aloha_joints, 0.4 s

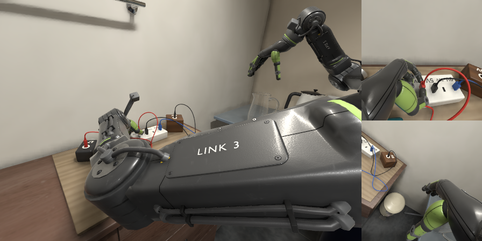R joints 70 67 -32 124 -104 103 -135, 413 -304 314, 0 0 -100, 100 0 0, 96, tips 15 -12 123, 21 106 124, 4 106 125, -13 107 122, -28 104 102. L joints 58 29 -58 55 89 -33 26, 692 133 69, 9 -74 -66, -99 -11 0, 5, tips 17 -33 107, 20 -60 109, 6 -45 62, -10 -43 56, -22 -42 51. Torso joints 402. Base. Camera 125 431 378, 67 -64 -38, -67 -74 5
[1.015, 0.506, -1.011, 0.968, 1.553, -0.573, 0.454, 0.05, 0.017, -0.033, 0.107, 0.020, -0.060, 0.109, 0.006, -0.045, 0.062, -0.010, -0.043, 0.056, -0.022, -0.042, 0.051, 1.220, 1.167, -0.554, 2.169, -1.822, 1.804, -2.354, 1.00, 0.015, -0.012, 0.123, 0.021, 0.106, 0.124, 0.004, 0.106, 0.125, -0.013, 0.107, 0.122, -0.028, 0.104, 0.102, 0.402, 0.000, 0.000, 0.000]

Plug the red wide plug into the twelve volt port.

[1.011, 0.492, -1.012, 0.940, 1.553, -0.576, 0.445, 0.00, 0.019, -0.044, 0.101, 0.021, -0.048, 0.102, 0.006, -0.045, 0.062, -0.011, -0.043, 0.055, -0.021, -0.042, 0.051, 1.220, 1.167, -0.555, 2.168, -1.823, 1.804, -2.355, 1.00, 0.015, -0.012, 0.123, 0.021, 0.106, 0.124, 0.004, 0.106, 0.125, -0.013, 0.107, 0.122, -0.028, 0.104, 0.102, 0.402, 0.000, 0.000, 0.000]
